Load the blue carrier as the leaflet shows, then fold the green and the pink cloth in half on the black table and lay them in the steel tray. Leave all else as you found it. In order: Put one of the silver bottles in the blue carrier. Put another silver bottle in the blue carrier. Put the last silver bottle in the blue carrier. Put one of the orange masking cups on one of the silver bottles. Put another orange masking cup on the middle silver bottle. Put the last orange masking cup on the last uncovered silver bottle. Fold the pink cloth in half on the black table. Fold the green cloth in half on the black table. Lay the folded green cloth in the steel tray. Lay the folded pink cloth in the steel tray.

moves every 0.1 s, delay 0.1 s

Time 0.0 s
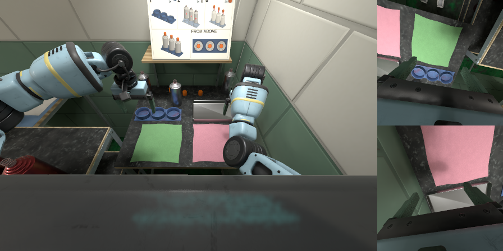C551 R561622365500600500400500500110e543593295 L450599346500600500400500501110e390550298

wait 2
L503501500500500499500
L507502501500499497500
L511503501500499495500
L515503501501498493500e501500501
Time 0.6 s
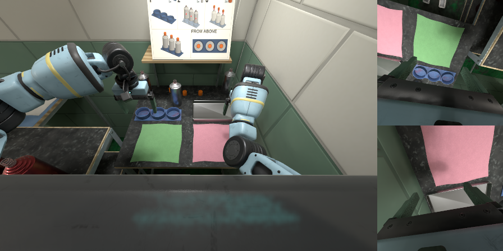C551 R561622365500600500400500500110e543593295 L452599346503600500400503500110e391550298

L520503502501497491500e501499501
L524503502500497489500e502502501
L528504502500496487500e503504501
L532502503500495485500e503504501
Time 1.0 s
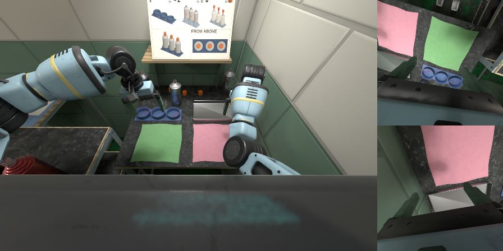C551 R561622365500600500400500500110e543593295 L462601347517598500402517496110e391551299

L535501503499494483500e503504502
L537499503499493482500e503505502
L539496504499492480500e503506502
L541492505498491479500e504505501
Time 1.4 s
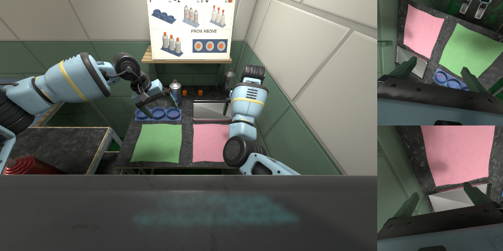C551 R561622365500600499400500500110e543593295 L477601348542591502410542486110e393553300

L541491506497489478500e504506502
L540487508496488477500e504507502
L538486509495487476500e504508502
L536481512495486475500e504507501
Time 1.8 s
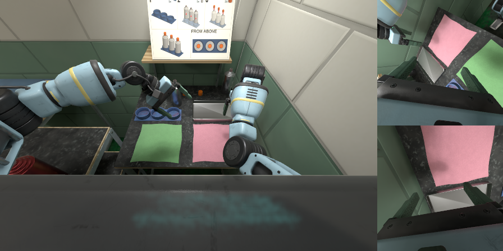C551 R561622365500600499400500500110e543593295 L495596351569572507433567469110e395555301

L532479514494485475500e505507501
L528478517493484475500e505508501
L523477520492483475500e505508502
L518478522491482475500e505509502
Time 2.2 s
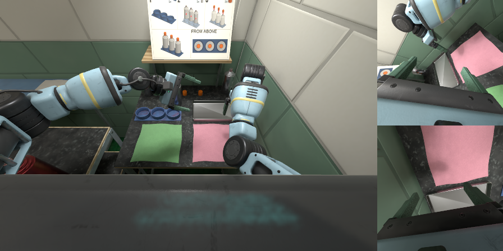C551 R561622365500600500400500500110e543592295 L509587358588544520471581450110e398558302

L512478524491481475500e505508501
L506479526491481475500e506508501
L501482527491481476500
L496487528491481477500
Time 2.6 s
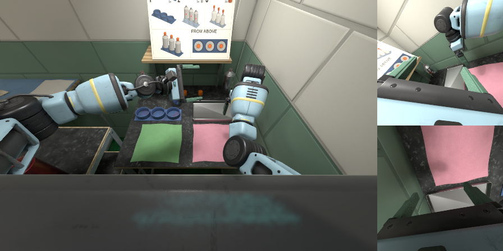C551 R561622365500600500400500500110e543592295 L513578369590515541517575436110e400561303

L491488527491481478500
L486492526491481480500
L483495525491481481500
L480499523492481482500e506506501
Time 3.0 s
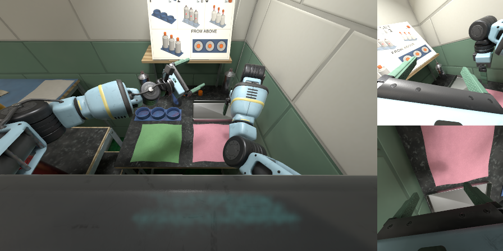C551 R561622365500600500400500500110e543593295 L509573380576496565557554438110e403565303

L478502521493482483500e505505501
L478504518493483484500e505505501
L478507515493484486500e505505501
L478507512494485488500e504505500
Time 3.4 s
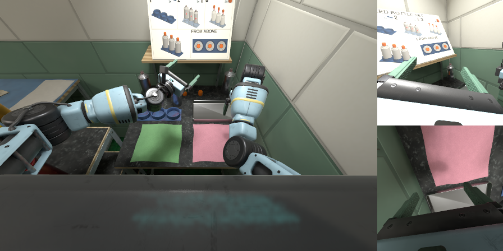C551 R561622365500600500400500500110e543593295 L500574389554488583582529451110e405568303

L479507510495486489500e504505500
L480508508496487491500e504504500
L482508506497489492500e503503500
L485507505497491493500e503503500
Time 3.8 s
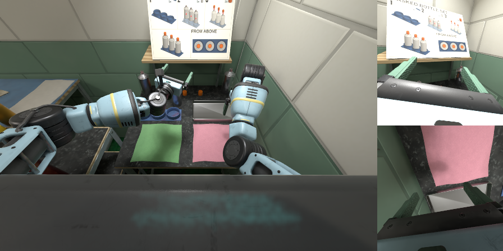C551 R561622365500600500400500500110e543593295 L490578393534488593594513468110e407570303

L488507503497492495500e503503501
L491505502498494497500e502502501
L494503501499496498500e501501500
L496501501
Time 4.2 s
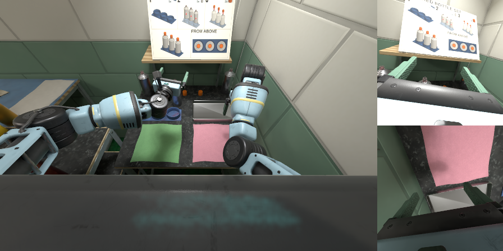C551 R561622365500600500400500500110e543593295 L486580394523489597597505478110e407571303

L499501500500499499500
hold
hold
hold
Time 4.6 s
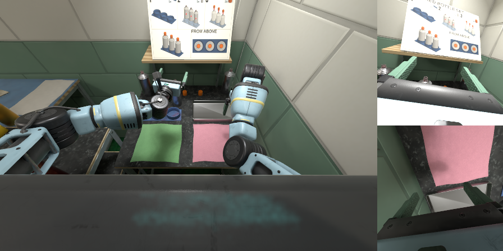C551 R561622365500600500400500500110e543593295 L485581395521489597598504479110e408571303

hold
L500500499499500499500
L502502498498500496500
L504505496497500492500
L507507493495500488500
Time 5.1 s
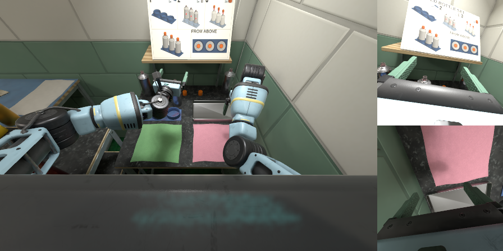C551 R561622365500600500400500500110e544593295 L486581394521490597598499479110e408572303

L508508490494499483500e506518495
L508510488492498479500e508523493
L507513486490497476500e508525492
L506514485489496473500e509527490
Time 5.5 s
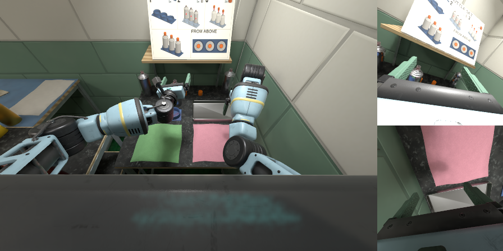C551 R561622365500600500400500500110e543592295 L489585389517496599594470483110e411579301

L504517484488495470500e511530487
L502518482487493468500e512531483
L497521481486491466500e512533480
L493524480485489464500e512535477
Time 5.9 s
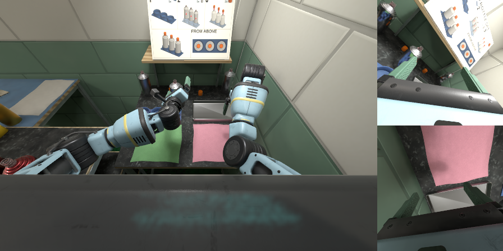C551 R561622366500600500400500500110e543592295 L490593382509509599571429500110e415591296

L489527480484487463500e513535474
L485528479484485463500e513533470
L481531477483483464500e513532467
L477535474483481465500e513531465
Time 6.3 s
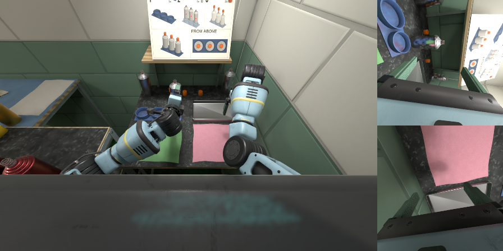C551 R561622365500600500400500500110e543593295 L484605373500532595519407531110e420606284

L474538472483479466500e513528463
L472538471483477467500e513525461
L470538469483476470500e513521461
L469540466484475473500e512519461
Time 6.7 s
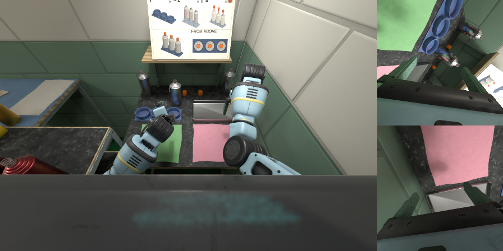C551 R561622365500600500400500500110e543592295 L473621360494558582460424551110e426619268

L469537464485475476500e511516461
L470536463485476479500
L473532463487477482500
L475530464488478484500
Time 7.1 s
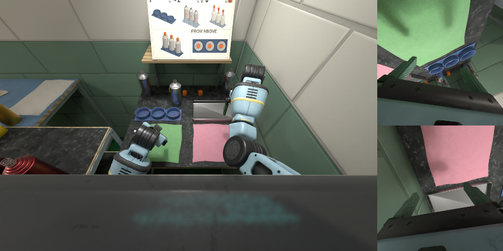C551 R561622365500600500400500500110e543593295 L459637345491577563420457542110e430626251

L477526466489480487500
L480522469491483490500
L484518473492486492500
L487513479494489494500
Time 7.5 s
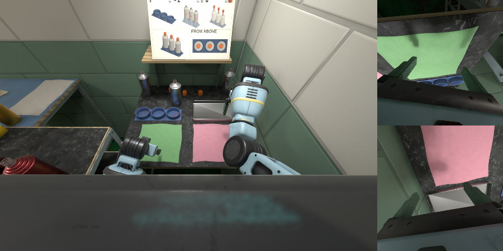C551 R561622365500600500400500500110e543593295 L450648330491588547405479521110e433628237

L491509485496492496500
L495505491497495498500
L498502497
hold
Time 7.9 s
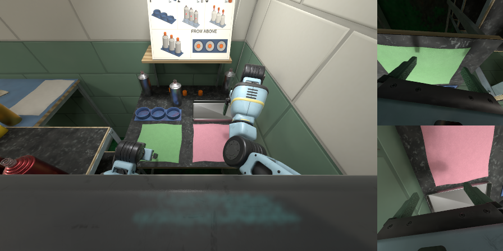C551 R561622365500600500400500500110e543593295 L447651324491591541402485512110e434629232

hold
L500500500
R500501501501500500460 L500500500500500500460
R502506513505500500460 L500500500500500500460
R503512527511500500460 L500500500500500500460
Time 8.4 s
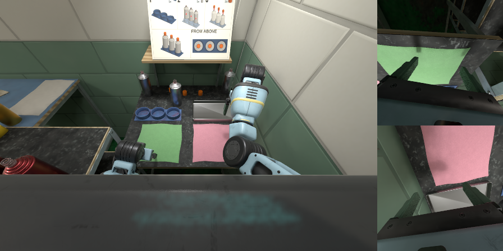C551 R561623366500600501400500500099e543593295 L446651324491591541402485512097e434629232

R505516536515500500460 L500500500500500500461
R505519541517500500473
R506519543518500500500
R505518542518500500500
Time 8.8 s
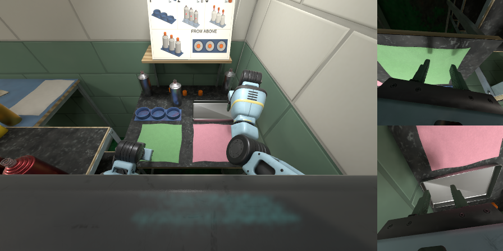C551 R563630382500597523400500500050e546593296 L446651324491591541402485512050e434629232

R504516539519500500500
R504515536519500500500
R502515532519500500500
R501513529519500500500
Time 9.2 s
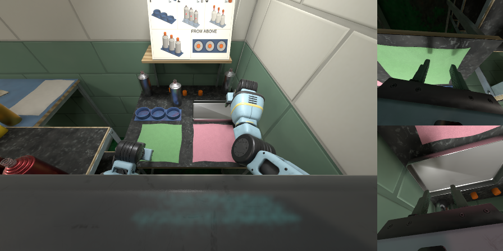C551 R565638398500588548400500500050e551593297 L446651324491591541402485512050e434629232

R499512523519499500500
R498510518518499500500
R497509514518499500500
R496508512518499500500
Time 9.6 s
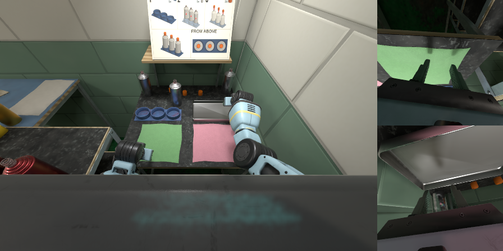C551 R564642408499572569400500499050e553596294 L446651324491591541402485512050e434629232

R497507509516499500500
R498505506512500500500
R499502503507500500500
R499501501
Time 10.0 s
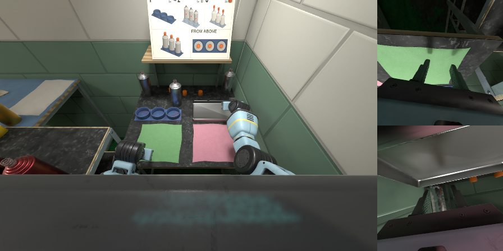C551 R563645411499556583400500498050e553601291 L446651324491591541402485512050e434629232

hold
hold
hold
B506500503
B518501508
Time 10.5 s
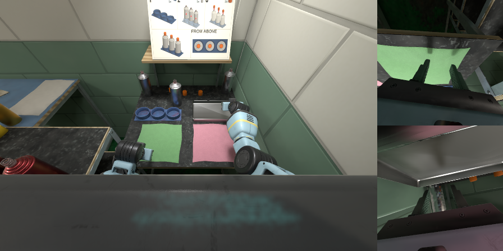C551 R563645412498555583400500498050e554601291 L446651324491591541402485512050e434629232

B533501514
B545502520
B554503524
B559503527
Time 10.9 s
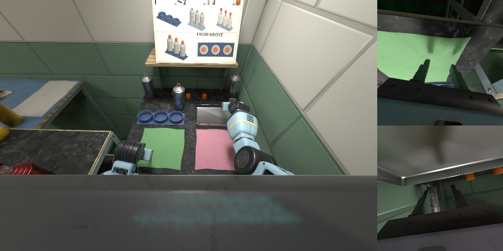C551 R563645412498555583400500498050e553601291 L446651325491591541402485512050e434629232

B561503527
B559503527
B554503525
B546502521
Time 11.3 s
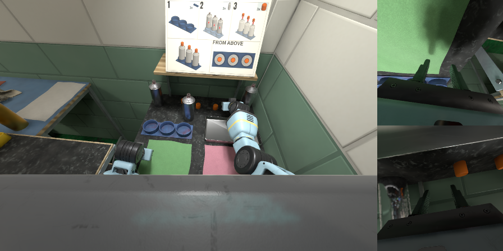C552 R563645411498555583400500498050e553601290 L446651324491591541402485512050e434629231

B535502516
B522501510
B509500504
hold
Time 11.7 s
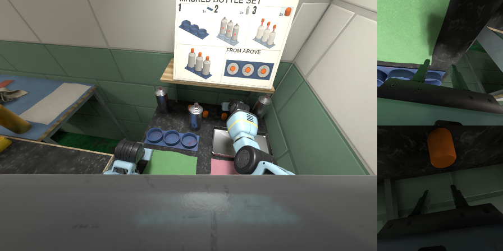C552 R563646411498556583400500498050e554601290 L446651324491591541402485512050e434629231

hold
hold
hold
hold
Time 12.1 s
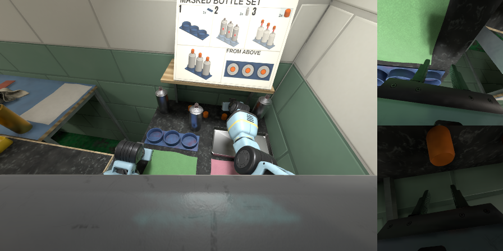C551 R563645412498555583400500498050e554601291 L446651324491591541402485512050e434629232

hold
hold
hold
hold
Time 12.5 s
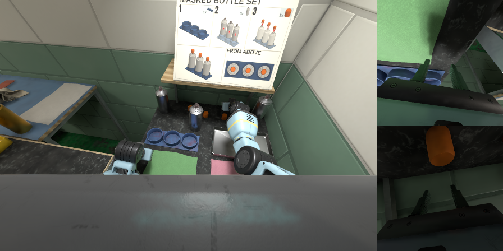C551 R563645412498555583400500498050e554601291 L446651324491591541402485512050e434629232

L514491510505503497500
L529481520510506494500
L539475525513508493500
L542474527515508493500
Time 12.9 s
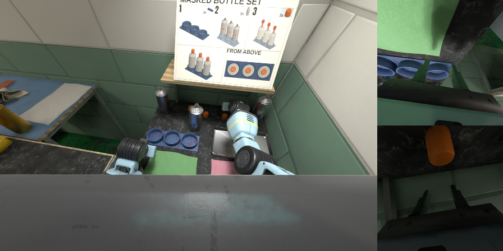C551 R563645412498555583400500498050e554601291 L455646330499587550402489517050e436629234

L543472528515508492500
L542472528515509492500
L542471528515510492500
L542471528514511492500
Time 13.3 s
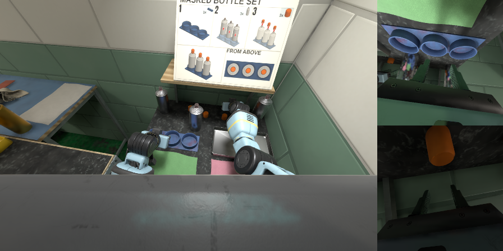C551 R563645412498555583400500498050e554601291 L473634342516572567404495528050e441628239

L542470529513512492500
L542470529512513492500
L542470529511514492500
L540471528511514493500
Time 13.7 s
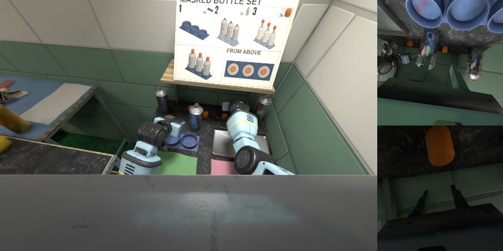C551 R563645412498555583400500498050e554601291 L492620355537556574410500544050e445626249

L534474524510511494500
L526480518507508495500
L516490511504505497500
L507499506
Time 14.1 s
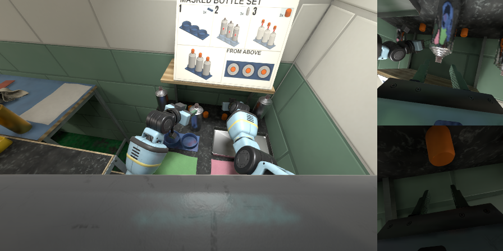C551 R563645412498555583400500498050e554601291 L505610364552543574418500557050e446622261

L502502503
L501501502
hold
hold
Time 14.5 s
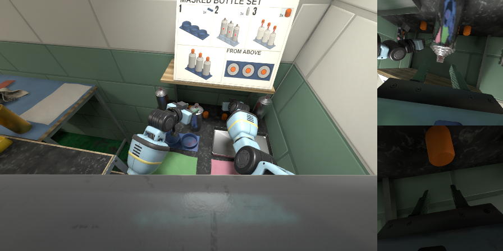C551 R563645412498555583400500498050e554601291 L507611365553542574419500558050e447622263

hold
hold
hold
L500501500
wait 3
L505503508
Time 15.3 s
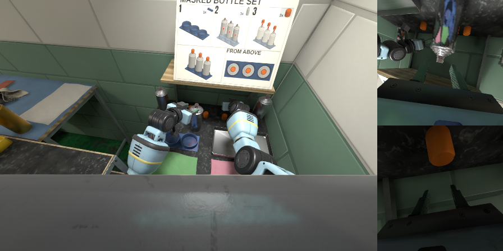C551 R563645412498555583400500498050e554601291 L507611365553542574418500558050e447622263

L511506516
L514507519500501500500
L512506518501501500492
L509505513
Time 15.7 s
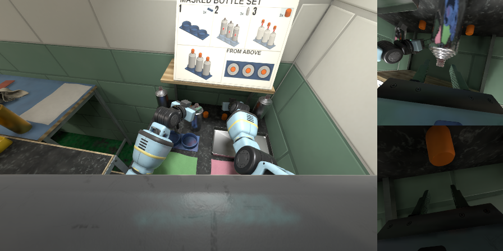C551 R563645412498555583400500498050e554601291 L511613372553542574419500559050e449619267

L506504508500500500500
L503502504
hold
hold
